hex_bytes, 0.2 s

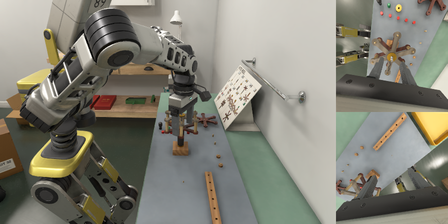R 50 369 641, 0 100 0, -54 0 -84, 85. L 58 373 832, 0 100 0, 100 0 -3, 44. Base. Camera 1386, 0 44 90, 100 0 0

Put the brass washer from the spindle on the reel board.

8008008008008008003AC7FC8018858008008009A3800800800
